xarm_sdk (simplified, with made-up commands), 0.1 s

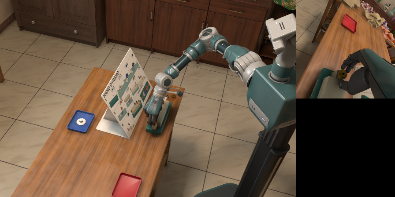R 389 -360 91, -1 -2 -100, 76 65 -2, 24, tips 15 27 124, 24 67 125, 6 66 125, -10 43 56, -22 42 51. Base. Camera 969 752 1481, -31 -64 -70, -92 38 6
arm.set_servo_cartesian([389.5, -360.3, 90.9, -178.8, 0.7, 130.4])
arm.set_gripper_position(213)
arm.move_thumb(15.0, 27.2, 124.2)
arm.move_index(23.8, 66.6, 125.4)
arm.move_middle(5.9, 65.9, 125.1)
arm.move_ring(-10.1, 43.4, 55.7)
arm.move_little(-21.9, 42.1, 50.7)
base.move(0.0, 0.0, 0.0)

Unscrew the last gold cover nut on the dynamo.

arm.set_servo_cartesian([390.1, -356.5, 90.1, -179.9, 0.3, 115.4])
arm.set_gripper_position(223)
arm.move_thumb(15.2, 26.9, 124.2)
arm.move_index(23.6, 68.2, 125.9)
arm.move_middle(5.9, 66.9, 125.1)
arm.move_ring(-10.1, 42.4, 58.7)
arm.move_little(-21.9, 41.1, 53.7)
